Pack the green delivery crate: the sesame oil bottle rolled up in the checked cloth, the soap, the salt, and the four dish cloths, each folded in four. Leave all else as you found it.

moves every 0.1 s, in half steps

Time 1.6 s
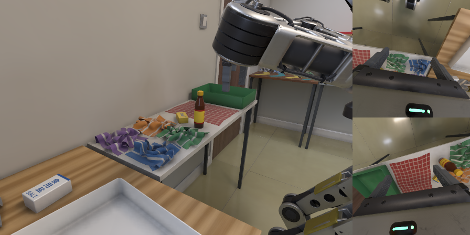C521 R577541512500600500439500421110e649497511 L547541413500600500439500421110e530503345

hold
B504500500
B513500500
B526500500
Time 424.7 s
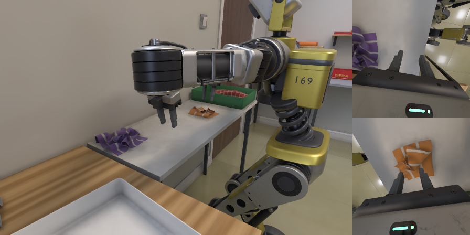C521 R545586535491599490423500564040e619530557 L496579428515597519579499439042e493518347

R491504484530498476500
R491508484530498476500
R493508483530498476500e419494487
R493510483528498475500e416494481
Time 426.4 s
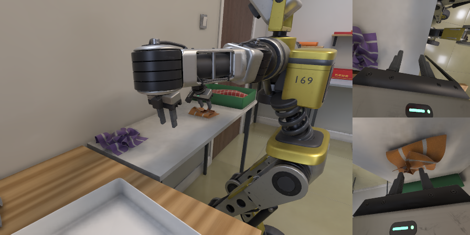C521 R544595531535582545421500561040e578524546 L496579428515597519579499439042e493518347

R503504503500500500497
R505510506500500500496e501492501
R508516509
R509516510
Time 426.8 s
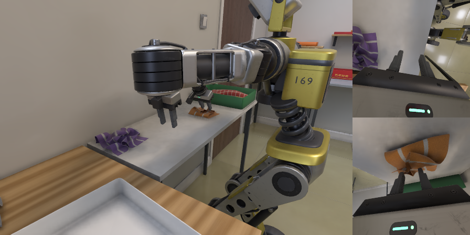C521 R545598532535582545421500561036e579523546 L496579428515597519579499439042e493518347

R509516510
R507514507500500500496
R505510506
R504508504
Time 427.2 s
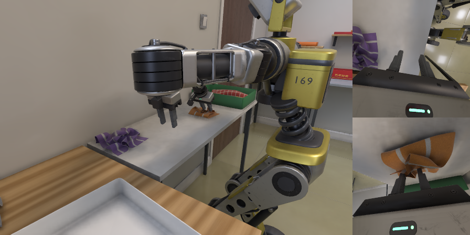C521 R547600534535582545421500561032e580524547 L496579428515597519579499439042e493518346

hold
hold
R500500500500500500490
R500502500500500500490
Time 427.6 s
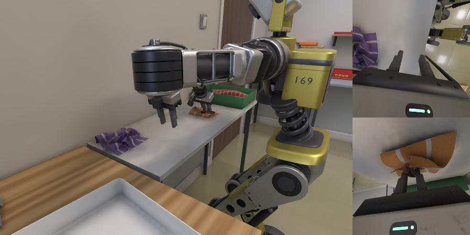C521 R547601534535582545421500561022e580525547 L496579428515597519579499439042e493518346

R500502500500500500490
hold
hold
hold
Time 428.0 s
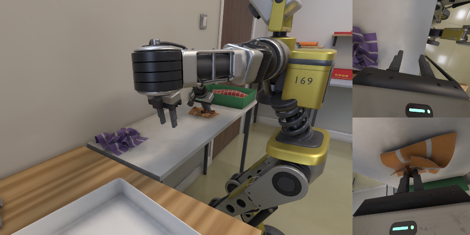C521 R547601534535582545421500561012e580525547 L496579428515597519579499439042e493518346

R500500500500500500494
R500500500500500500494
R500500500500500500495
hold
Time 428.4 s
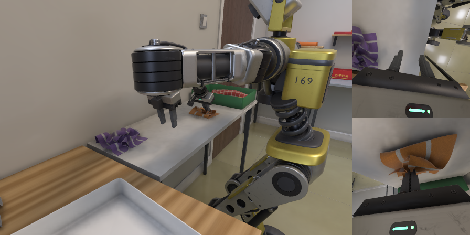C521 R547601534535582545421500561001e580525547 L496579428515597519579499439042e493518346

hold
hold
R500498500494500505500
R501496501488498511500
R500492503479498516500
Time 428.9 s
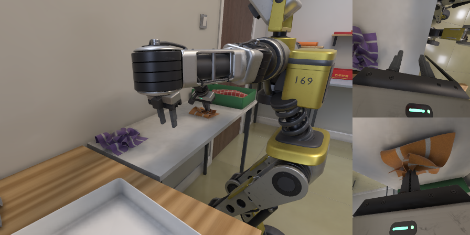C521 R547601534531586540420500560001e583524549 L496579428515597519579499439042e493518346

R500492503475500520500
R500492503472500522500
R501494504472500522500
R501494504472502522500
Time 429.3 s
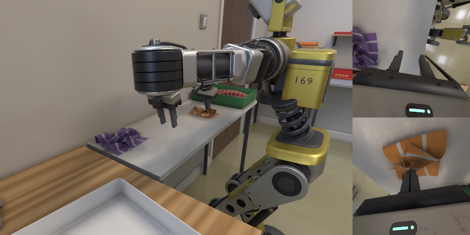C521 R547599535518596524420500561001e597522554 L496579428515597519579499439042e493518346

R501496504472502522500
R500498503470502524500
R503498503472500522500
R504498504470500521500
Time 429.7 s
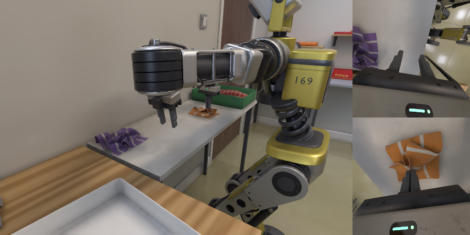C521 R547598536499600500421499561001e612524557 L496579428515597519579499439042e493518346

R501496504470502521500
R501498504472502522500
R501500504472502522500
R502500506472502522500
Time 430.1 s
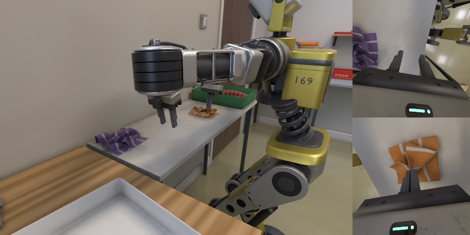C521 R547598537483596479422500563001e625526557 L496579428515597519579499439042e493518346

R502500506470502524500
R502502506472502525500
R501502504473500524500
R501500504472500522500
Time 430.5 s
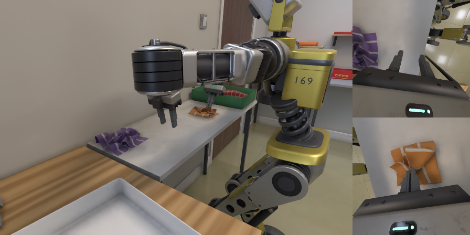C521 R548598538467586460423500563001e634528555 L496579428515597519579499439042e493518346

R502502506472502522500
R502502506473502524500
R501502504473502524500
R501502504472502522500
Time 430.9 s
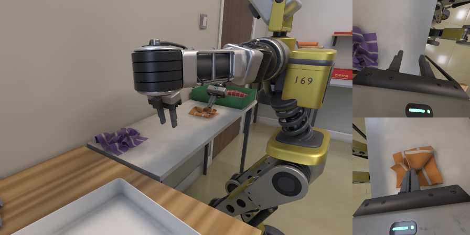C521 R548598539453569445424500565001e638531554 L496579428515597519579499439042e493518346

R501502504472502522500
R501502504478500520500
R501502501485500513500e494510500
R500502500493500507500
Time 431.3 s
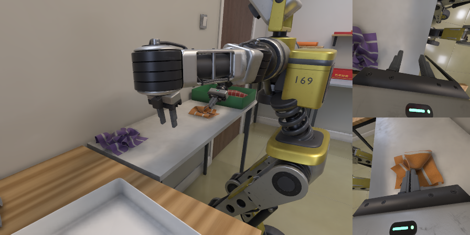C521 R549599540445555436424500565001e639535553 L496579428515597519579499439042e493518346

hold
R500500500
hold
R500500500500500500510
R500500500500500500506
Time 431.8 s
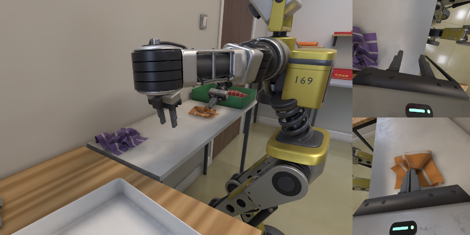C521 R549599540445553436424500565011e638535553 L496579428515597519579499439042e493518347

R503500503499500501507
R505500506
R506498510500500500510
R509494513503500497500
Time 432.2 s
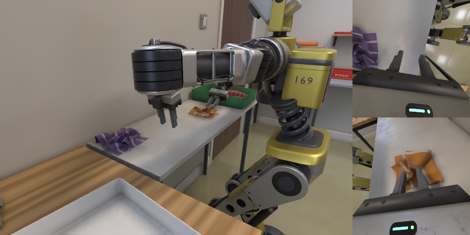C521 R550599541445553435424500565026e639535553 L496579428515597519579499439042e493518347

R513492518504500496507
R513488515507500493500
R509482513510502491500
R502476506513506488500
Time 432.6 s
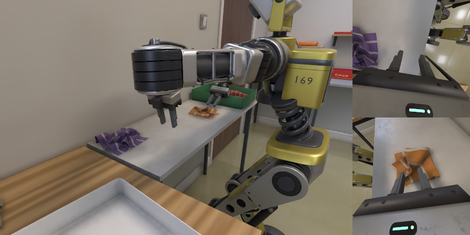C521 R552597544447557438424500565033e641532553 L496579428515597519579499439042e493518347

R499472501516512485500
R496468496520516480500
R495466494523520477503
R493472493521522479500
